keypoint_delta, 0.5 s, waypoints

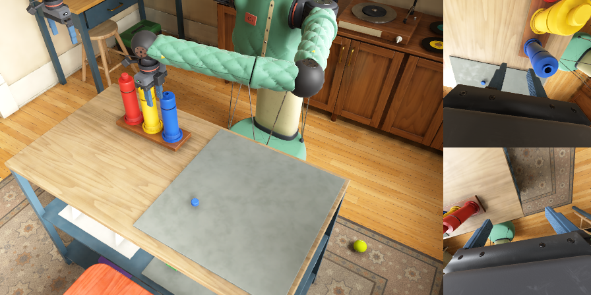R -622 753 1376, 0 100 0, -80 0 60, 110. L -239 822 1061, 0 100 0, 53 0 85, 43. Base. Camera 1080, -1 71 71, 100 1 0

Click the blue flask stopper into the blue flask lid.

R500500501499500499499501499 L578594346499500499499500499 B500500500
